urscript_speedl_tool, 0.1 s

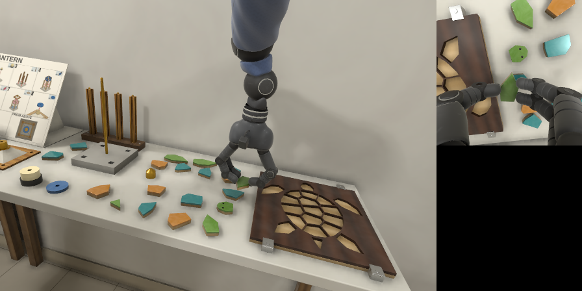R 108 349 584, 0 100 0, -91 0 42, 26, tips 0 -26 159, 15 21 160, -15 23 160. Base. Camera 409, 5 39 92, 99 -11 0

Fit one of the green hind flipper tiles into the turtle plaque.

speedl(in_tool([0.072, -0.239, -0.002, -0.03, 0.01, -1.08]), a=5)
rq_move(236)
set_thumb([0.000, 0.000, 0.000])
set_index([0.000, 0.000, 0.000])
set_middle([0.000, 0.000, 0.000])
set_base([0.000, 0.000, 0.00])
